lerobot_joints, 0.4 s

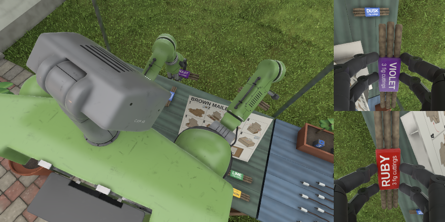R joints 21 2 86 33 49 -132 -130, 574 -384 311, 25 -10 -96, -89 37 -27, 31, tips 18 -24 146, 18 23 146, -18 23 146, -18 -24 146. L joints -24 1 69 68 57 -144 -102, 555 -15 346, 40 -18 -90, 91 -2 41, 31, tips 18 24 146, 18 -24 146, -18 -24 146, -18 24 146. Torso joints 842. Base. Camera -60 -155 1079, 46 14 -88, 35 -93 3
{"right_j1.pos": 20.8, "right_j2.pos": 2.0, "right_j3.pos": 86.0, "right_j4.pos": 32.7, "right_j5.pos": 48.6, "right_j6.pos": -132.3, "right_j7.pos": -129.8, "right_grip.pos": 25, "right_thumb_x.pos": 18.4, "right_thumb_y.pos": -24.1, "right_thumb_z.pos": 146.1, "right_index_x.pos": 18.4, "right_index_y.pos": 23.2, "right_index_z.pos": 146.2, "right_middle_x.pos": -18.4, "right_middle_y.pos": 23.3, "right_middle_z.pos": 146.2, "right_ring_x.pos": -18.4, "right_ring_y.pos": -24.0, "right_ring_z.pos": 146.2, "left_j1.pos": -24.1, "left_j2.pos": 0.6, "left_j3.pos": 69.0, "left_j4.pos": 67.5, "left_j5.pos": 57.5, "left_j6.pos": -144.3, "left_j7.pos": -102.1, "left_grip.pos": 25, "left_thumb_x.pos": 18.4, "left_thumb_y.pos": 23.7, "left_thumb_z.pos": 145.8, "left_index_x.pos": 18.4, "left_index_y.pos": -23.6, "left_index_z.pos": 146.0, "left_middle_x.pos": -18.4, "left_middle_y.pos": -23.7, "left_middle_z.pos": 146.1, "left_ring_x.pos": -18.4, "left_ring_y.pos": 23.5, "left_ring_z.pos": 146.4, "t1.pos": 841.6, "forward.pos": 0.0, "left.pos": 0.0, "turn_left.pos": 0.0}

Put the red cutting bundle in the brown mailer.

{"right_j1.pos": 20.9, "right_j2.pos": 2.2, "right_j3.pos": 85.8, "right_j4.pos": 32.7, "right_j5.pos": 48.5, "right_j6.pos": -132.2, "right_j7.pos": -129.9, "right_grip.pos": 13, "right_thumb_x.pos": 18.4, "right_thumb_y.pos": -15.3, "right_thumb_z.pos": 143.6, "right_index_x.pos": 18.4, "right_index_y.pos": 11.7, "right_index_z.pos": 142.6, "right_middle_x.pos": -18.4, "right_middle_y.pos": 11.5, "right_middle_z.pos": 142.5, "right_ring_x.pos": -18.4, "right_ring_y.pos": -10.9, "right_ring_z.pos": 142.5, "left_j1.pos": -24.2, "left_j2.pos": 0.8, "left_j3.pos": 68.8, "left_j4.pos": 67.5, "left_j5.pos": 57.4, "left_j6.pos": -144.2, "left_j7.pos": -102.1, "left_grip.pos": 13, "left_thumb_x.pos": 18.4, "left_thumb_y.pos": 16.2, "left_thumb_z.pos": 143.5, "left_index_x.pos": 18.4, "left_index_y.pos": -11.1, "left_index_z.pos": 142.5, "left_middle_x.pos": -18.4, "left_middle_y.pos": -11.1, "left_middle_z.pos": 142.6, "left_ring_x.pos": -18.4, "left_ring_y.pos": 11.2, "left_ring_z.pos": 143.2, "t1.pos": 841.6, "forward.pos": -101.1, "left.pos": 61.2, "turn_left.pos": 2.9}
